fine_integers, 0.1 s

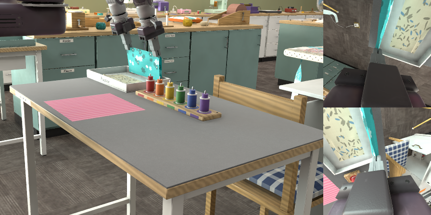R 634 79 133, 31 -1 -95, 95 -2 31, 2. L 636 293 133, 31 -1 -95, -95 2 -31, 2. Base. Camera -353 -1255 378, 58 76 -28, 80 -60 3
63376,7933,13305,20681,20295,3199,181,63571,29318,13258,-20375,20704,-3284,180,0,0,0

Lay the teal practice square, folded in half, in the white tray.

61729,7993,12286,20684,20302,3182,0,62019,29400,12215,-20284,20639,-3350,0,-3,-11,-1
